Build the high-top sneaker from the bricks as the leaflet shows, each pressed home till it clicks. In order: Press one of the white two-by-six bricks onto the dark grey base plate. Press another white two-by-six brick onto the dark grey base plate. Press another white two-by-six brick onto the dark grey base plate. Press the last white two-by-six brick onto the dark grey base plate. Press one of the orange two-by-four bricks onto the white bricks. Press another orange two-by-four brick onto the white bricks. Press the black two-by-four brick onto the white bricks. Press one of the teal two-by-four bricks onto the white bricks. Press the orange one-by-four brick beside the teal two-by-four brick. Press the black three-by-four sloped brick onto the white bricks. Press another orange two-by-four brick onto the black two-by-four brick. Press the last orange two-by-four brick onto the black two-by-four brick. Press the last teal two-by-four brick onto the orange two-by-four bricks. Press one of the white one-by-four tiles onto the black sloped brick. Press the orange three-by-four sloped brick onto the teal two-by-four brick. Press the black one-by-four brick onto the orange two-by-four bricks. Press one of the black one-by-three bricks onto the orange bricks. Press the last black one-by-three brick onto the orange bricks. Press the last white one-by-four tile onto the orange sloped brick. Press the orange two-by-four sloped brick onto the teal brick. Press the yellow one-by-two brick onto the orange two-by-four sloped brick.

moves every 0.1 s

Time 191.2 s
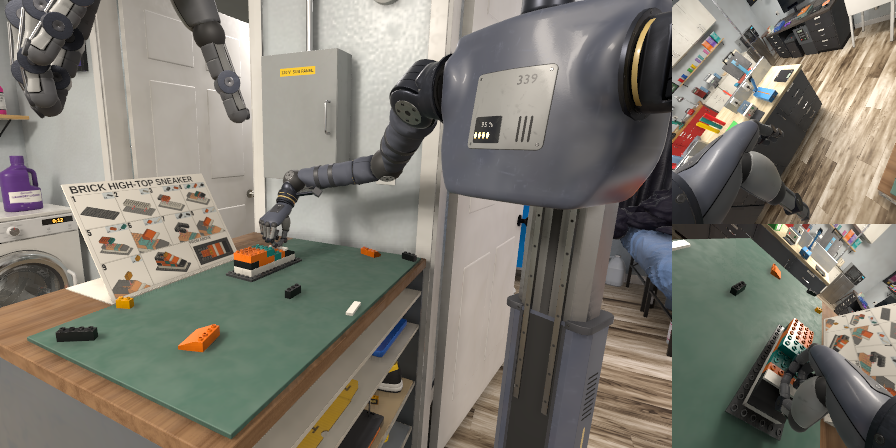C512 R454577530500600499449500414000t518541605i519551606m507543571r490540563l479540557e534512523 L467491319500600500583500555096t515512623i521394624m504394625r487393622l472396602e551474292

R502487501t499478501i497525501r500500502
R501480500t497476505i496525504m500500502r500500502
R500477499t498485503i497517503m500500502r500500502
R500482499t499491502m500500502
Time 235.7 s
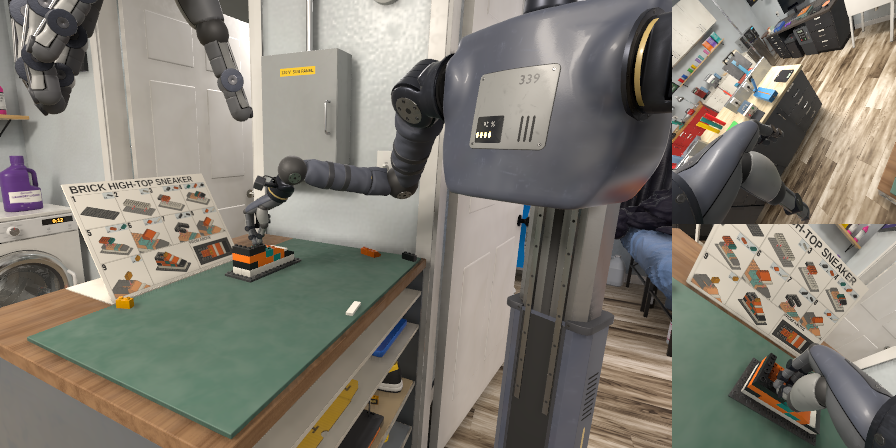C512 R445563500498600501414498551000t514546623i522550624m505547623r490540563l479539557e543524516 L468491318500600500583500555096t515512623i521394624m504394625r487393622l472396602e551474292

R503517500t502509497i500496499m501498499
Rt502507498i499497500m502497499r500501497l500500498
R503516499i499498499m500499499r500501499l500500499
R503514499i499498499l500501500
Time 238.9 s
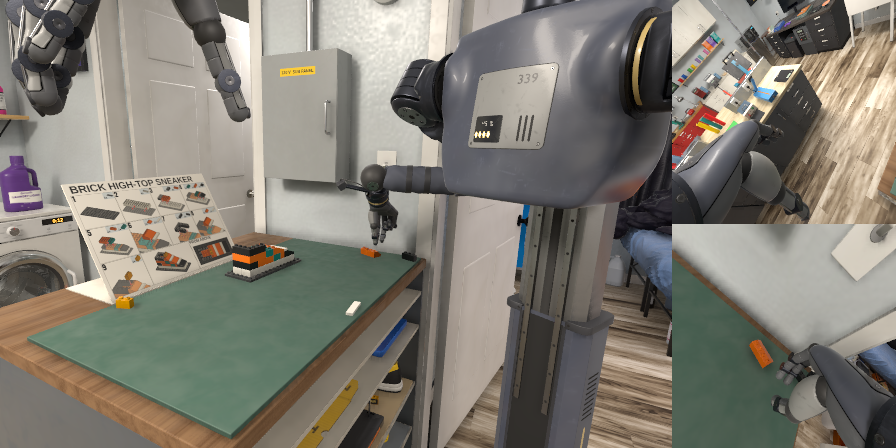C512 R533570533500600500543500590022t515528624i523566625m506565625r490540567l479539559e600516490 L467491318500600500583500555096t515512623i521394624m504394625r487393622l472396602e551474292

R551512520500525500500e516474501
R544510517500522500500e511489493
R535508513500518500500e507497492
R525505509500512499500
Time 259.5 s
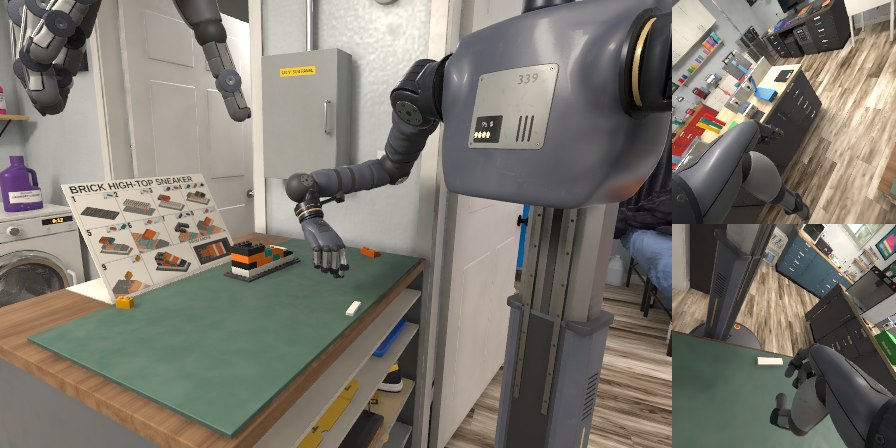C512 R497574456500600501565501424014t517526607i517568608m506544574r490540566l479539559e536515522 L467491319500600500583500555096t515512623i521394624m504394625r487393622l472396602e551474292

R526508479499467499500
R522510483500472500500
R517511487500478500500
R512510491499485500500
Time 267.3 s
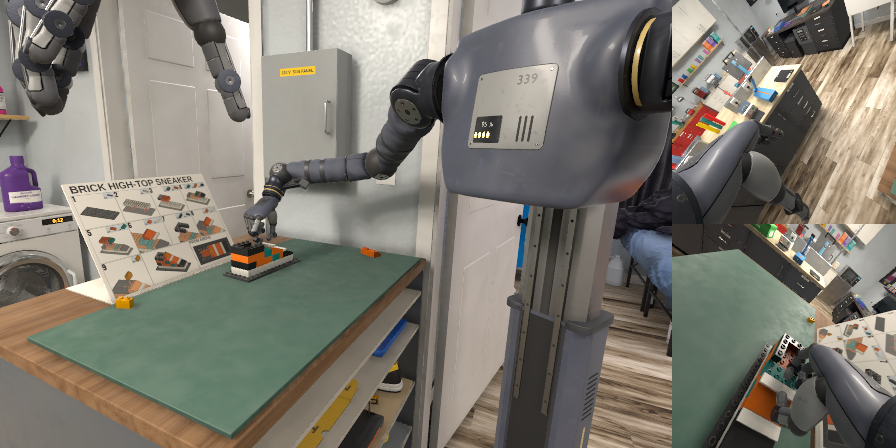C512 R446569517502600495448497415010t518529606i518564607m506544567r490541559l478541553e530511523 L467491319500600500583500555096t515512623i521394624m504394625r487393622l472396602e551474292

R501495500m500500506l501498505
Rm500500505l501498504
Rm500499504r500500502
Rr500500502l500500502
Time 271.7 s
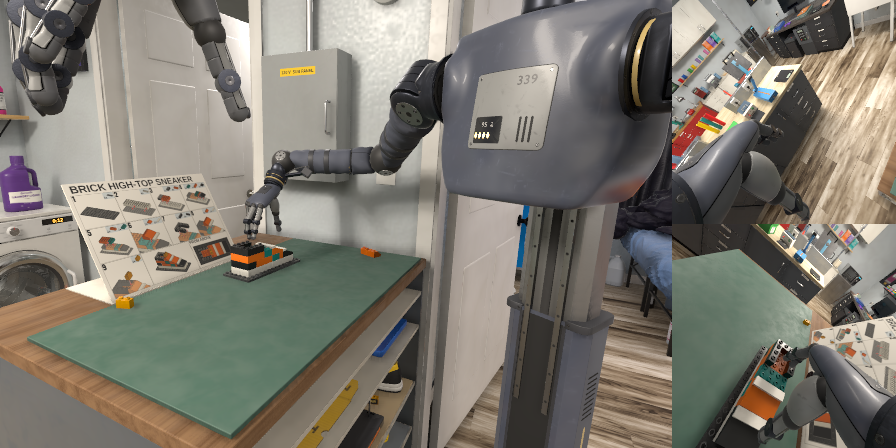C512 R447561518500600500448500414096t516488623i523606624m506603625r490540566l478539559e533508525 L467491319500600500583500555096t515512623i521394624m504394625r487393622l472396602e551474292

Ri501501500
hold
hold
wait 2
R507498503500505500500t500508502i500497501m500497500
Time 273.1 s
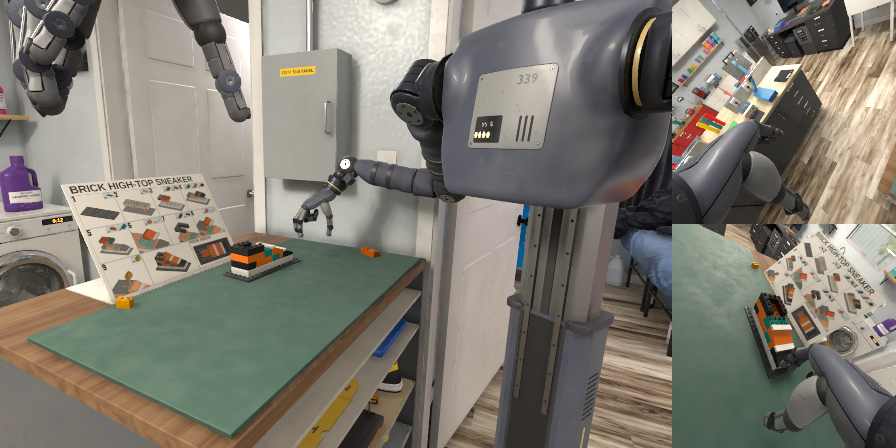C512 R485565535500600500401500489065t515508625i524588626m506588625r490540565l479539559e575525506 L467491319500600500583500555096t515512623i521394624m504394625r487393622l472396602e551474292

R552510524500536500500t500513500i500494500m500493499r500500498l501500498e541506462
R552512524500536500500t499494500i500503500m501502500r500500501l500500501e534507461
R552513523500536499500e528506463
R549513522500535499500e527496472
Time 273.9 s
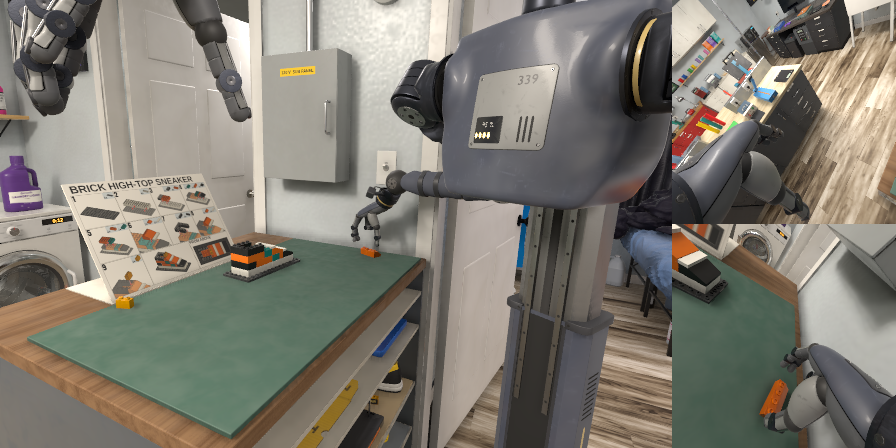C512 R524575552500600499432500574071t514504625i524590626m507590625r490540566l479539560e600521483 L467491319500600500583500555096t515512623i521394624m504394625r487393622l472396602e551474292

R514505507500510500500e506494497
R507505503500505500500e503496500
R502505501e502496502
Re501497502
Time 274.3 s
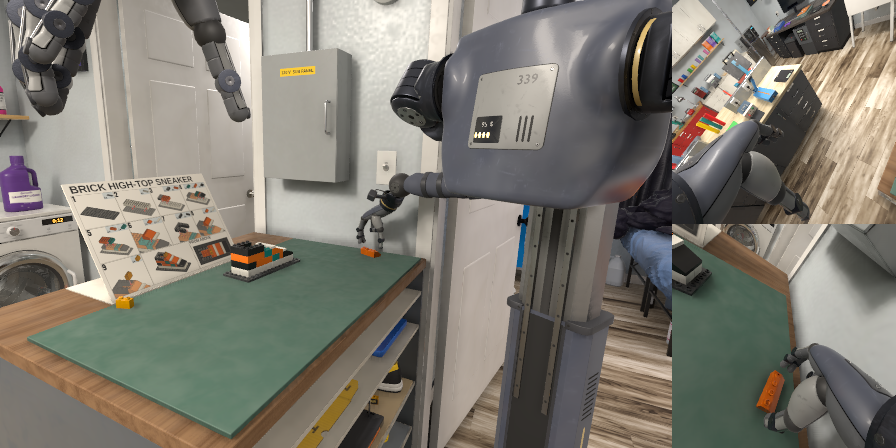C512 R527577554500600499437501578071t514504625i524590626m507590625r490540566l479539560e602519483 L467491319500600500583500555096t515512623i521394624m504394625r487393622l472396602e551474292

hold
hold
hold
R499508500501500499500e500497504
R498516501e499496507
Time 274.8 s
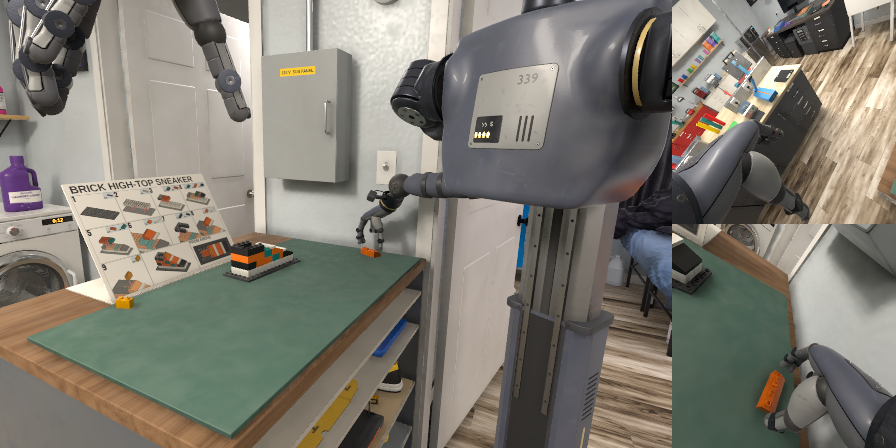C512 R527578554500600500437500578071t514504625i524590626m507590625r490540566l479539560e602518484 L467491318500600500583500555096t515512623i521394624m504394625r487393622l472396602e551474292

R499517501501499500500e499496506
R501513501t501502500i500497500m500496501e500496504
R500507500t501503500i500496500m500495501e500496505
R500503500m500495500e501495505
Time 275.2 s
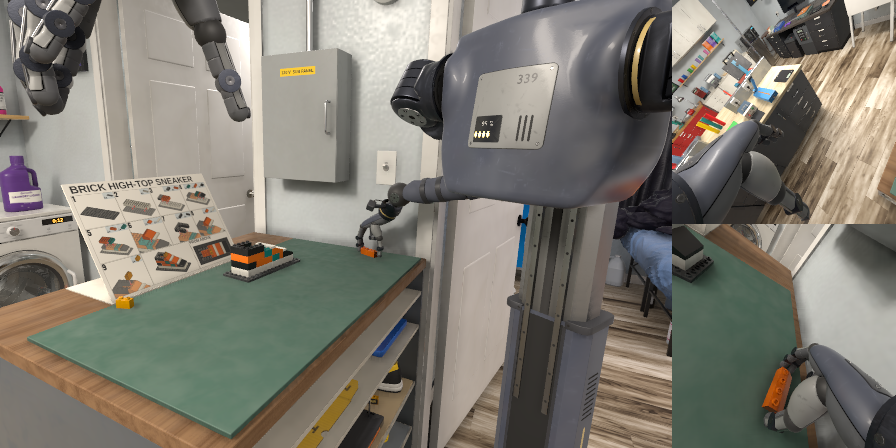C512 R526584554500600501437500577067t515505625i524588626m506587626r490540566l479539560e602516486 L467491319500600500583500555096t515512623i521394624m504394625r487393622l472396602e551474292

Rt500503500i500496500m500497500e501496503
Rt500503500
Rt500503500m500499500
Rt500499500i500501500
Rt500511500i500494500m500493499r500500499l500500499
Rt501524497i499488499m500487497r500500497l501500497
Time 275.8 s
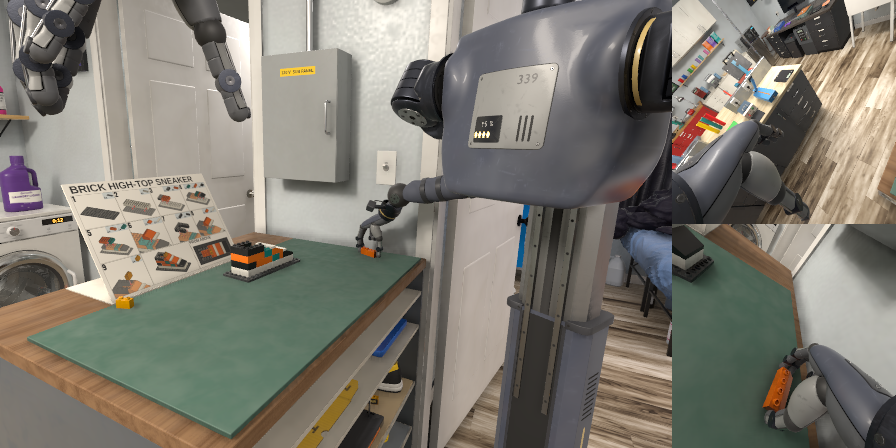C512 R526584554500600501437500577061t515508625i524584626m506584626r490540566l479539560e602515487 L467491319500600500583500555096t515512623i521394624m504394625r487393622l472396602e551474292

Rt502531495i499485498m499485496
Rt502526496i499488498m499487497r500500497
Rt501521497i499489499m499488498r500500497l501500497e501497502
R499499499t500515499i499492500m500491499e502493505
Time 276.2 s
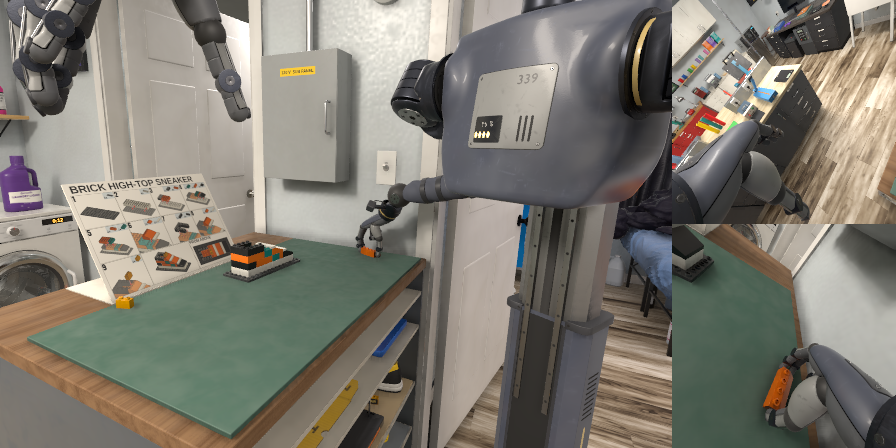C512 R526584554500600501437500577058t515509625i524583625m506582625r490540562l479539556e602515487 L467491319500600500583500555096t515512623i521394624m504394625r487393622l472396602e551474292

R496492497t500511499i500494500m500493499r500500497e503487509
R490484495500499500500t500508500i500496500m500495500r500500497l500500498e503483512
R477477488500497500500t500506500i500497500m500496500l500500498e499487513
R464475480500496501500t500505500i500498500m500497500r500501498l500501499e492501510
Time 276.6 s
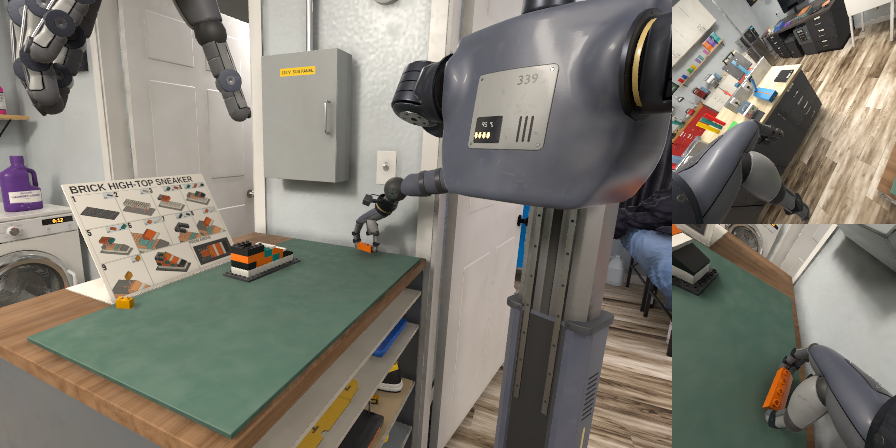C512 R521578551500600501435500576060t515508625i524583626m506582626r490540559l479539553e603509492 L467491319500600500583500555096t515512623i521394624m504394625r487393622l472396602e551474292

R454479475500495501500t500504500r500502500e482526501
R447486472500493501500t500505500l500501501e472541498
R445489471500493501500t500507500e467535505
R445489471500493501500t500508500i500497500
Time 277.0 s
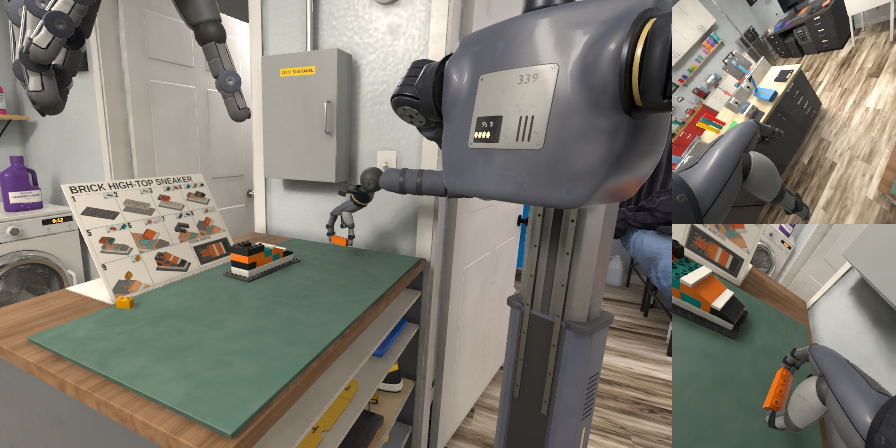C512 R499571540499600501428498570060t515507624i524583626m506582626r490542559l479540554e593522493 L467491318500600500583500555096t515512623i521394624m504394625r487393622l472396602e551474292

R446489471500493501500m500496499l500500499
R446490470499494501500r499500499
R445490470499494501500
R445489470500493501500l500501499
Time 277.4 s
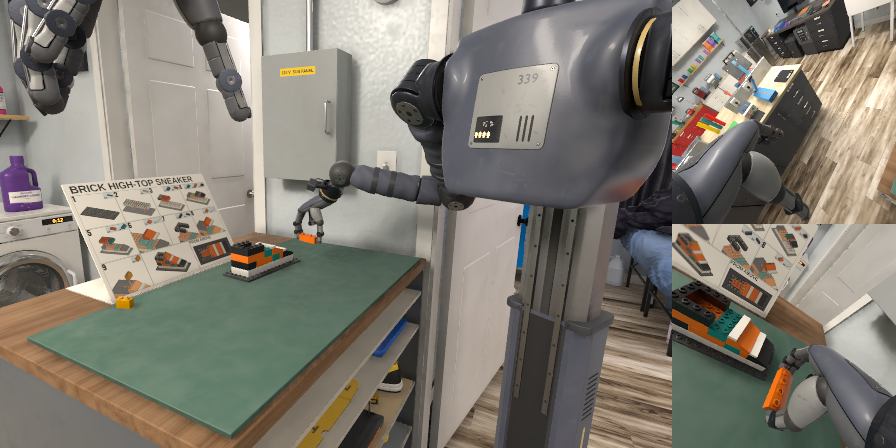C512 R475566527497600500422498563060t515508625i524583626m506582625r490542558l478540553e575530501 L467491319500600500583500555096t515512623i521394624m504394625r487393622l472396602e551474292

R447489471500493501500
R450490473500494502500
R457492477500495502500e458503510
R465493481500496501500
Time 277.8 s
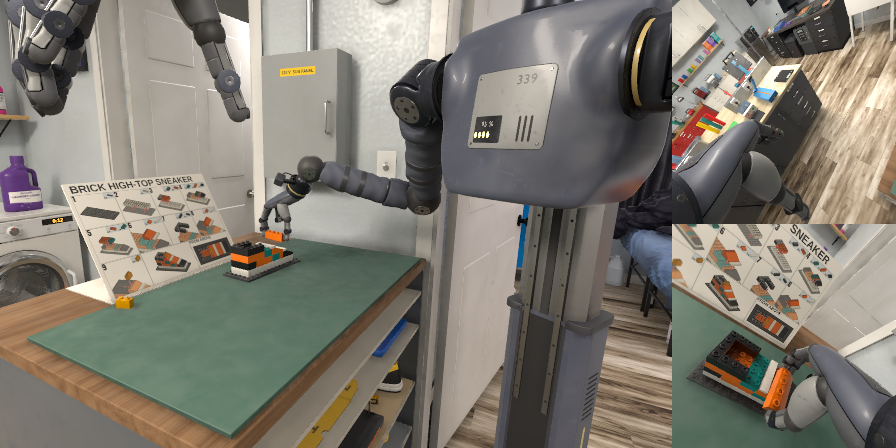C512 R453562516495600500417496555060t515508625i524583626m506582625r490542558l478541552e555533506 L467491319500600500583500555096t515512623i521394624m504394625r487393622l472396602e551474292

R475495486500497500500
R484497491500498501500
R493501496
R498504499
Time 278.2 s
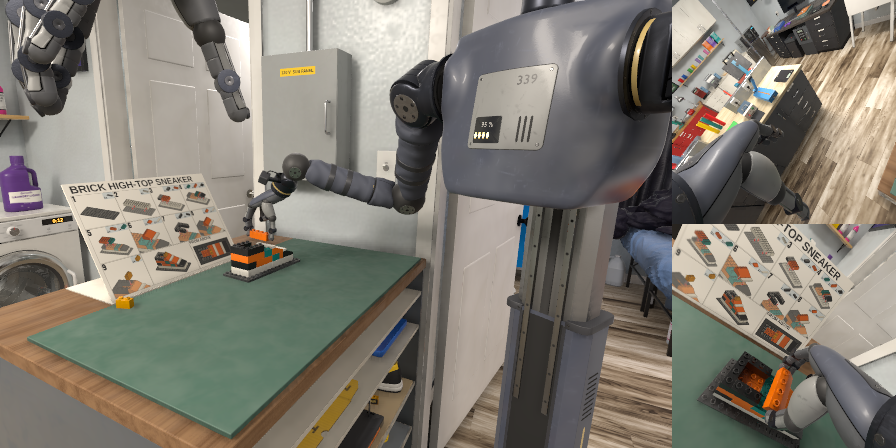C512 R445561512495600500415495552060t515508625i524583626m506582625r490542558l478541552e547533508 L467491319500600500583500555096t515512623i521394624m504394625r487393622l472396602e551474292

hold
hold
hold
R500504499499499499500
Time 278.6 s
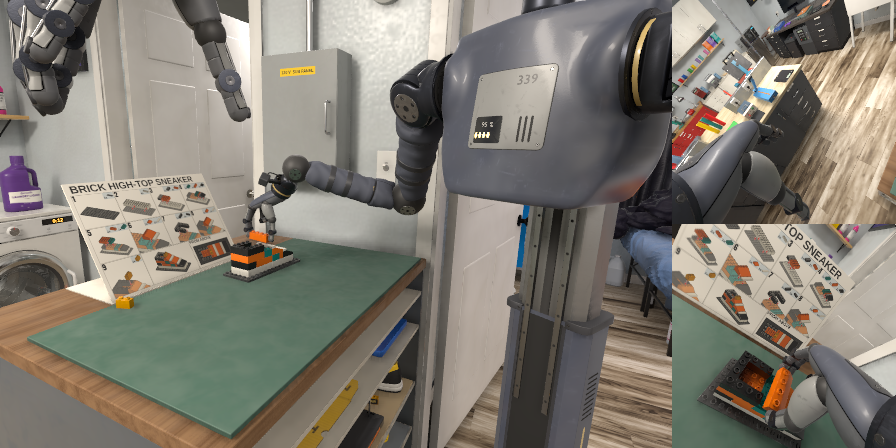C512 R445562512494600500415495552060t515508625i524583626m506582625r490542558l478541552e547534507 L467491319500600500583500555096t515512623i521394624m504394625r487393622l472396602e551474292

R500507499498499499500
R499507499
R499506499
R499503498
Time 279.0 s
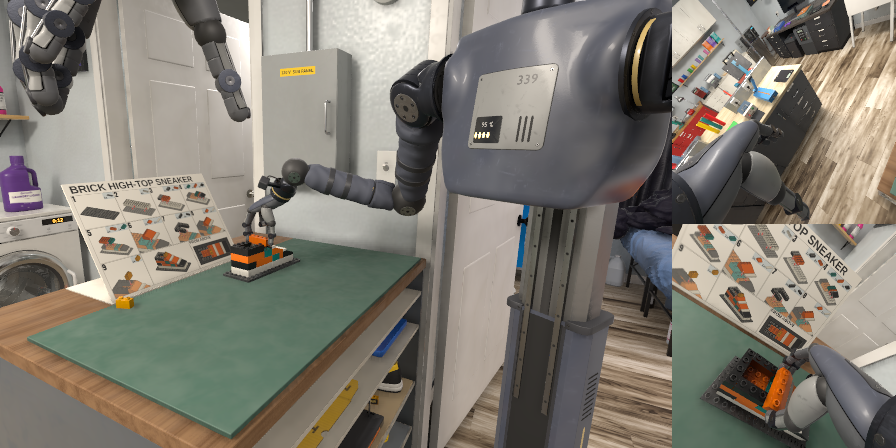C512 R444565511495600498414497552060t515508625i524583626m506582625r490542558l478541552e547534507 L467491319500600500583500555096t515512623i521394624m504394625r487393622l472396602e551474292

R499501498
R499501498
R499501498
R499504498
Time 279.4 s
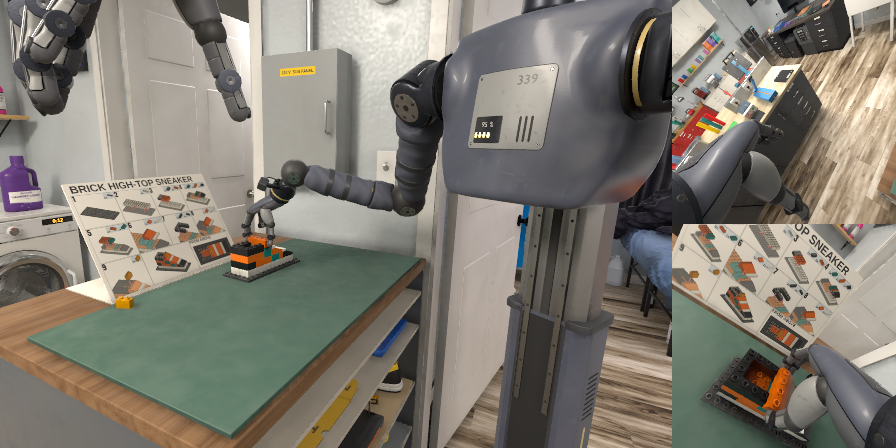C512 R444565511495600498415497552060t515508625i524583626m506582625r490542558l478541552e546535506 L467491319500600500583500555096t515512623i521394624m504394625r487393622l472396602e551474292

R499507499
R499506500
hold
R499501501t500509500i500496500r500501499
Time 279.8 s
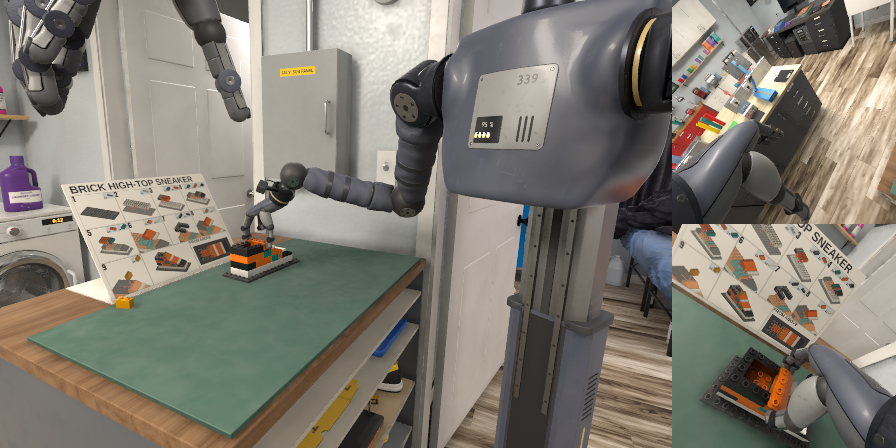C512 R444567510495600498415497552060t515508625i524583626m506582625r490542558l478541552e546535506 L467491318500600500583500555096t515512623i521394624m504394625r487393622l472396602e551474292

R498501501
R498501501500500498500t500508500
R498502500501500496500
R499502500501500496500
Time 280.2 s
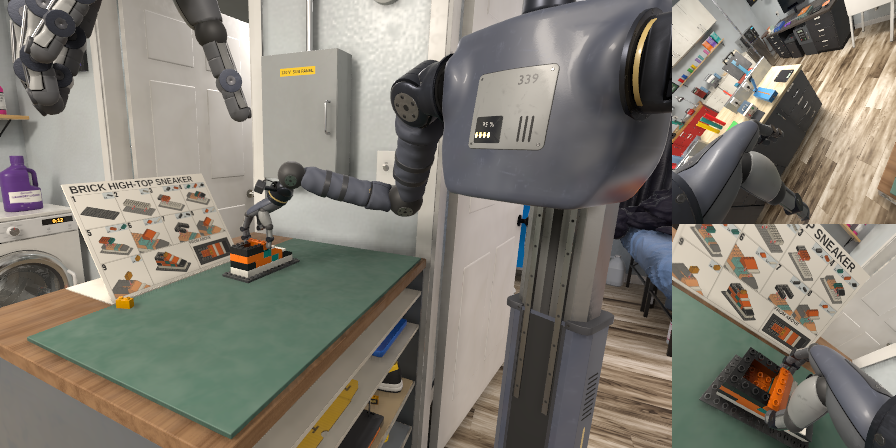C512 R443567511498600499414499552060t515507625i524582626m506582625r490542557l478541552e544534507 L467491318500600500583500555096t515512623i521394624m504394625r487393622l472396602e551474292

R500503500500500497500t500506500i500498500m500497500
R500502500t500502500i500499500m500499500
Rt500499500i500501500m500501500
R500501500t500498500i500502500m500502500
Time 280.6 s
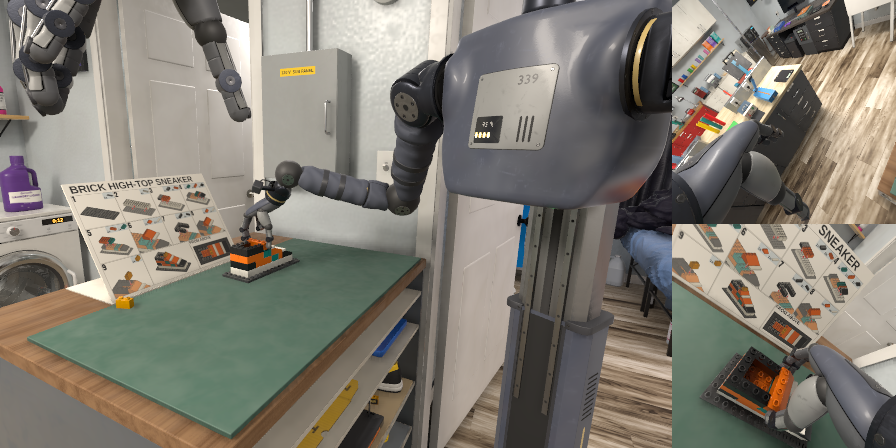C512 R443568511501600499414501552061t515507624i524583626m506583625r490542557l478541552e543534507 L467491318500600500583500555096t515512623i521394624m504394625r487393622l472396602e551474292

R500499500t500497500i500503500m500503500
R500494500
R500488500t500499500i500503500m500504500r500499502l500499501
R500486500t500501500
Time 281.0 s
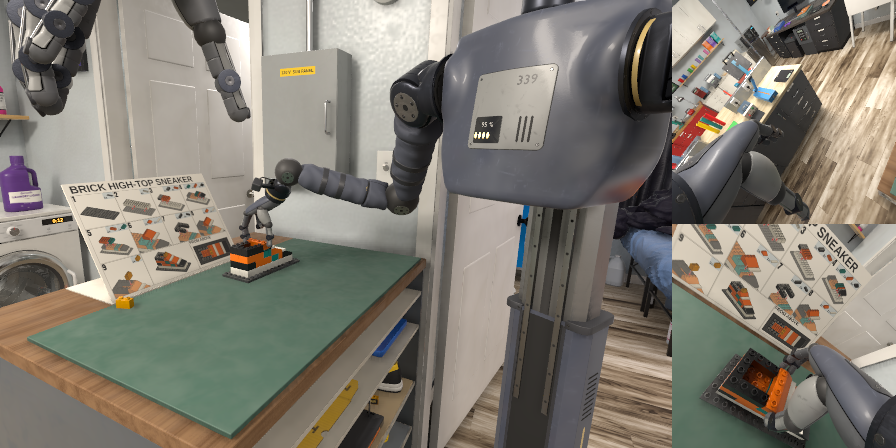C512 R443565511501600499414501552067t515504624i524586626m506586625r490542558l478541552e542534508 L467491319500600500583500555096t515512623i521394624m504394625r487393622l472396602e551474292

R501488500501500501500t500504500i500497500m500495500r500498509l501498507
R503493502t500505500m500495500
R506497504t500505500m500495500r500499506
R505499503t500504500i500496500m500495500
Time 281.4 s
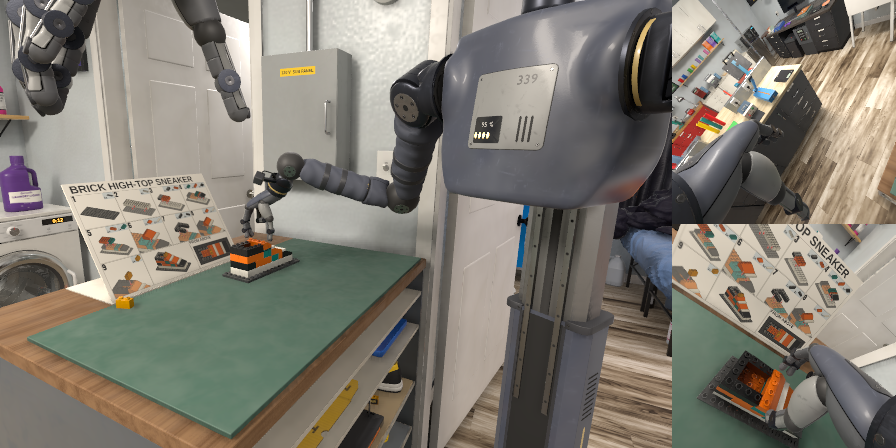C512 R444562511500600500415500552059t515508624i524583626m506582625r490540566l479539559e543533508 L467491319500600500583500555096t515512623i521394624m504394625r487393622l472396602e551474292

R504500502t500504500i500495500m500495500
R503500502t500504500m500495500
R503499502t500504500i500495500m500495500
R503499502t500504500i500495500m500495500
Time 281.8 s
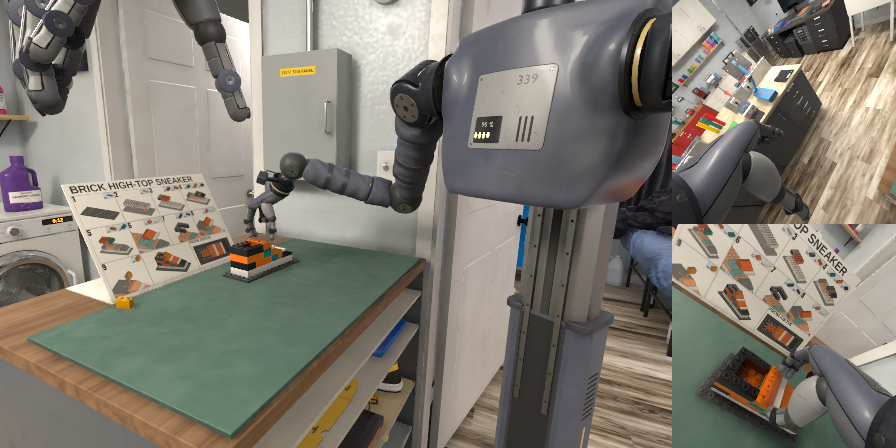C512 R446562512500600500414500552049t515513624i524578626m506577625r490540566l479539559e545533508 L467491319500600500583500555096t515512623i521394624m504394625r487393622l472396602e551474292

Rt500504500i500494500m500495500
R500500500t500504500i500494500m500495500
Rt500504500i500494500m500495500
Rt500505500i500494500m500495500
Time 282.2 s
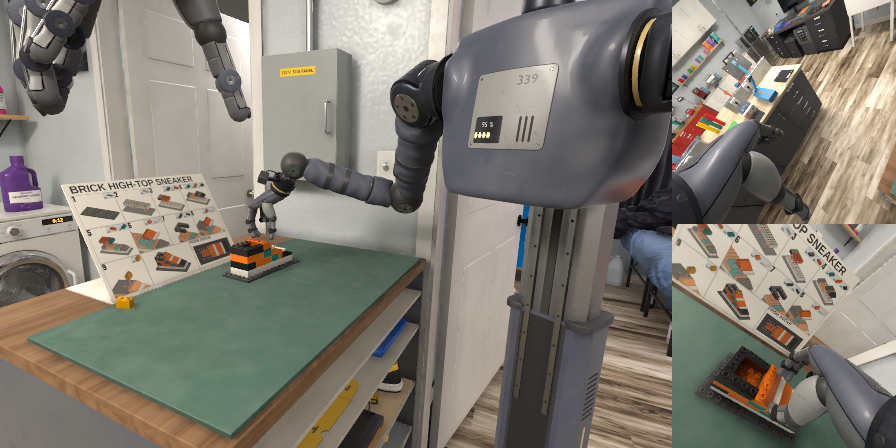C512 R446562513500600500414500552038t515518625i524571626m506570625r490540566l479539559e545533508 L467491319500600500583500555096t515512623i521394624m504394625r487393622l472396602e551474292

Rt500505500i500494500m500495500
Rt500505500i500494500m500495500
Rt500505500i500494500m500495500
Rt500505500i500493500m500495500
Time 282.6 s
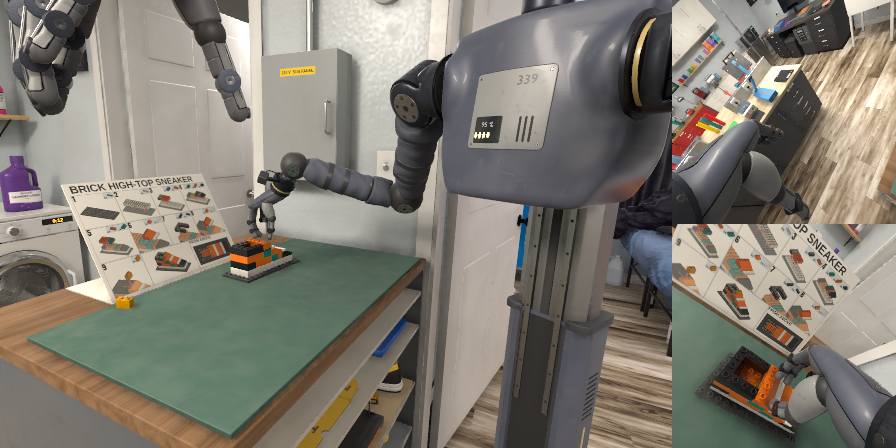C512 R446562513500600500414500552026t515523625i524564626m506564625r490540566l479539559e545533508 L467491319500600500583500555096t515512623i521394624m504394625r487393622l472396602e551474292

Rt500505500i500493500m500495500
Rt500505500i500493500m500495500
Rt500506500i500493500m500495500
R501502500t500506500i500493499m500495500
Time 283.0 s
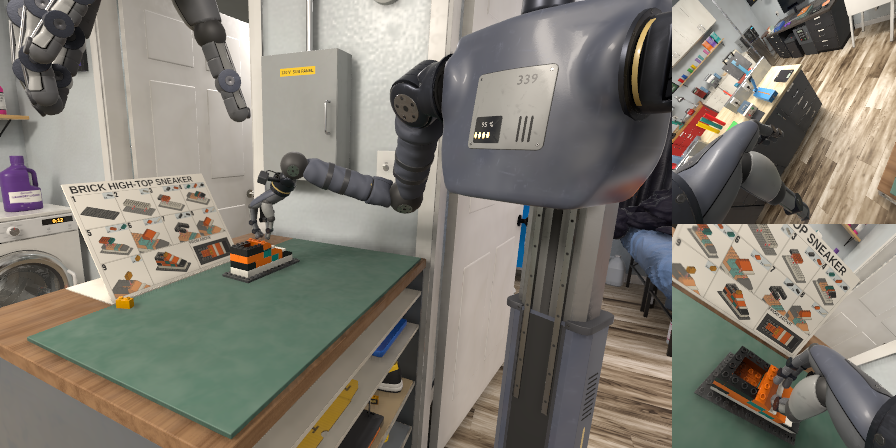C512 R446562513500600500414500552013t515529625i524555626m506558625r490540566l479539559e545533508 L467491319500600500583500555096t515512623i521394624m504394625r487393622l472396602e551474292

R501505500t500506500m500495500
R500511500t500506500m500495500
R500516500t500506500m500495500
R502521499t500506500
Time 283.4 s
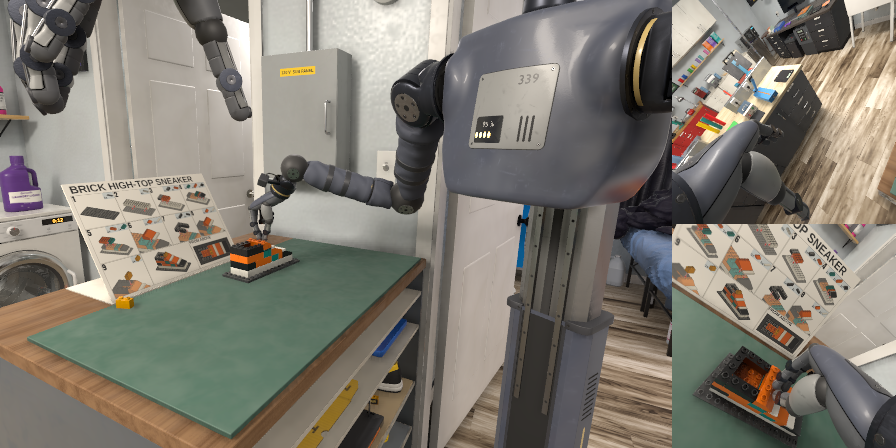C512 R445563513498600500414498552000t515536625i523548624m506552626r490540566l479539559e546533507 L468491318500600500583500555096t515512623i521394624m504394625r487393622l472396602e551474292

R503525499t500506500e505502497
R504526499t500506498i500502501m500498499
R504526499t501514495i500498500m500495497r500500498l500500499
R504525499t504530486i497491496m499487492r500500497l500500497
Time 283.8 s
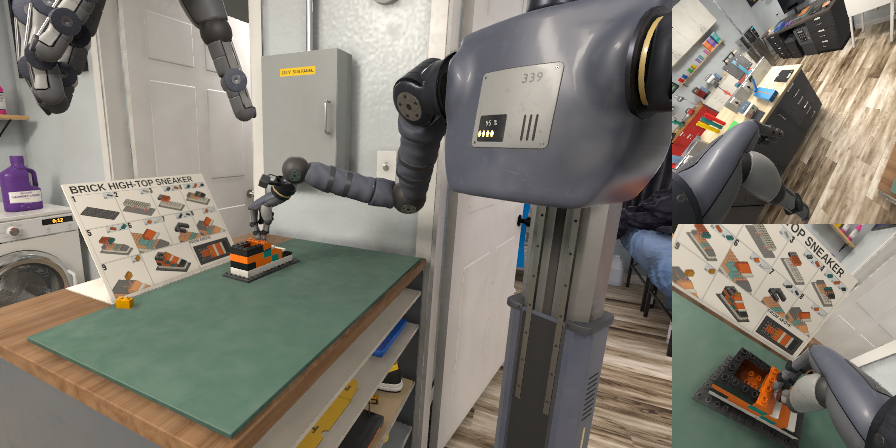C512 R445563513496600501415496552000t514539625i522546623m506549625r490540566l479539559e546533507 L468491318500600500583500555096t515512623i521394624m504394625r487393622l472396602e551474292

R505522499t506536481i497488494m498485490r500500498l501500498
R505513499t505527487i498494497m499491494l501500499
R506502500t504509496i501503500m500501499r500500501l500500502
R504496501t502489501i503515502m501516502r500500502
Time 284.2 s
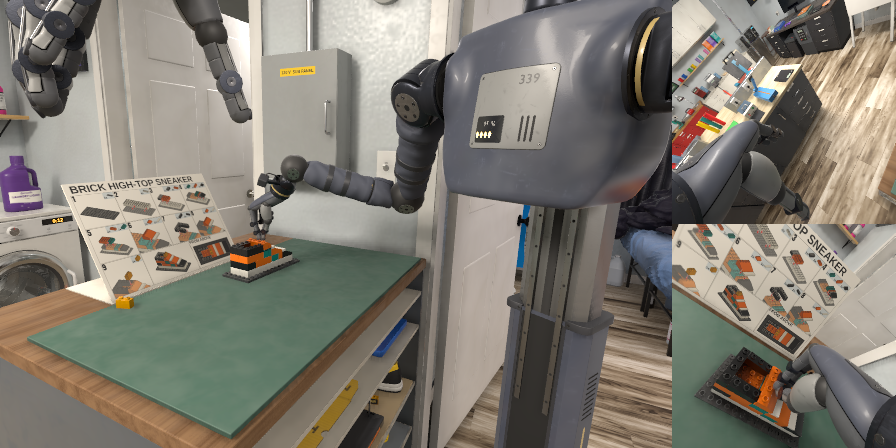C512 R446563512499600500414499552000t514542623i522548624m506549624r490540564l479539557e546533508 L467491318500600500583500555096t515512623i521394624m504394625r487393622l472396602e551474292

R502490501t501478501i502523501m500520501
R501486500t501472501i502525501m501522501l500500501
R501487499i500520500m500520500
R500492499
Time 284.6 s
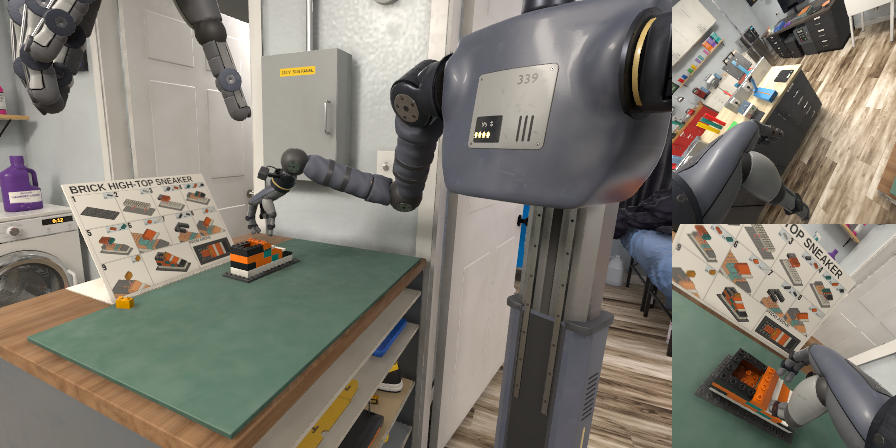C512 R446558512500600500415500552041t515517624i524574625m506573625r490540566l478539559e545532509 L467491319500600500583500555096t515512623i521394624m504394625r487393622l472396602e551474292

hold
Ri500502500
hold
Rt500507500i500496500m500496500
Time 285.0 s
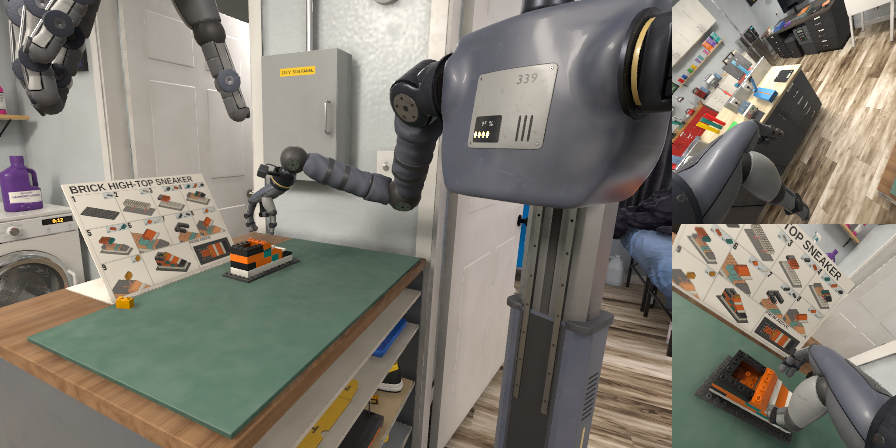C512 R446558513500600500414500552051t515514624i523579625m506580625r490540566l478539559e544531509 L467491319500600500583500555096t515512623i521394624m504394625r487393622l472396602e551474292

R500502498t500506500i500495500
R499504497m500496500
R498505497t500504500i500495500m500496500
R498504498i500495500m500496500
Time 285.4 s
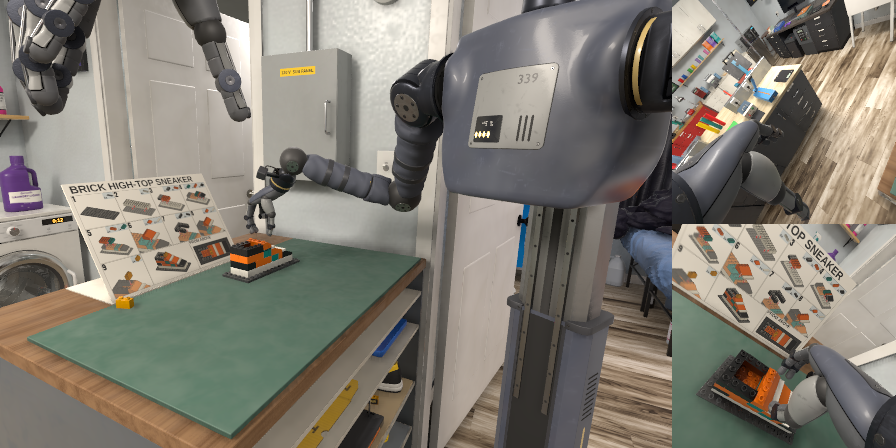C512 R446559512500600500415500552040t515520624i523574625m506575625r490540566l478539559e544532509 L467491319500600500583500555096t515512623i521394624m504394625r487393622l472396602e551474292

R499503498t500503500m500496500
R499503498t500503500i500495500m500496500
Rt500503500i500496500m500496500
Rt500503500i500495500m500496500
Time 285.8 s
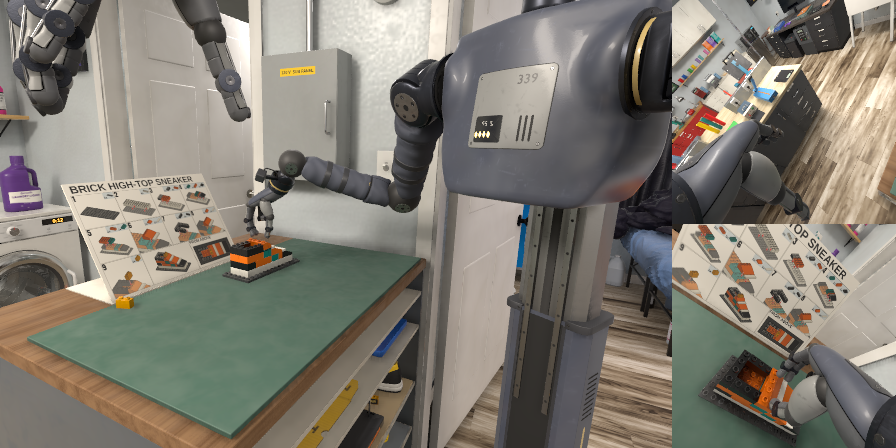C512 R445560511500600500414500552031t515523624i523568625m506570625r490540566l478539559e544532509 L467491319500600500583500555096t515512623i521394624m504394625r487393622l472396602e551474292

Rt500504500i500495500m500496500
Rt500504500i500495500m500496500
Rt500504500i500495500m500496500
Rt500504500i500495500m500496500
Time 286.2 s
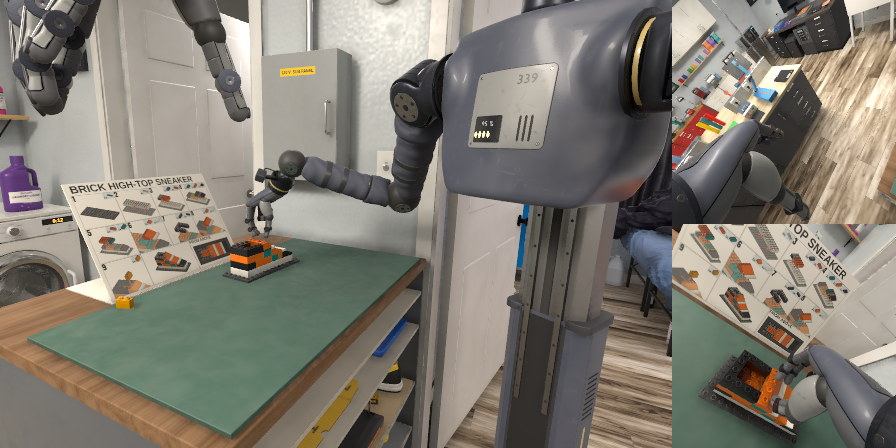C512 R445560511500600500414500552021t515527624i523562625m506565625r490540566l478539559e544532509 L467491319500600500583500555096t515512623i521394624m504394625r487393622l472396602e551474292

Rt500504500i500495500m500496500
Rt500504500i500495500m500496500
Rt500504500i500495500m500496500
Rt500504500i500495500m500496500
